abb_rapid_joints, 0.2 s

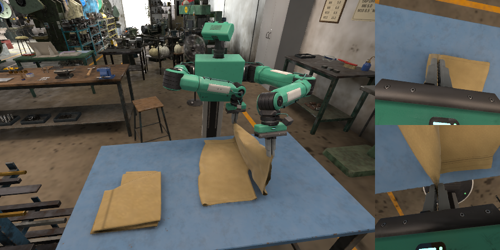R joints 103 5 -101 115 97 -74 99, 376 91 961, -1 3 -100, 16 -99 -3, 4. L joints 97 24 -90 71 -106 84 56, 792 155 1063, 39 10 -92, 16 -99 -3, 3. Torso joints 615. Base. Camera 1374 -146 1564, -84 -5 -54, -5 100 -1
T_ROB_R: MoveAbsJ [102.7,4.9,-101.2,114.7,97.1,-74.2,98.5], vmax, fine, tool0;
T_ROB_R: g_MoveTo 4.4;
T_ROB_L: MoveAbsJ [97.3,23.5,-89.8,70.7,-105.5,83.6,56.4], vmax, fine, tool0;
T_ROB_L: g_MoveTo 3.4;
Set_torso [615.1];
Set_base [0.0,0.0,0.0];

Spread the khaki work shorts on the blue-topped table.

T_ROB_R: MoveAbsJ [102.3,1.2,-100.4,112.7,97.1,-74.1,98.0], vmax, fine, tool0;
T_ROB_R: g_MoveTo 1.3;
T_ROB_L: MoveAbsJ [97.4,29.2,-89.8,75.9,-105.8,84.4,58.3], vmax, fine, tool0;
T_ROB_L: g_MoveTo 2.1;
Set_base [6.7,-7.1,-2.1];
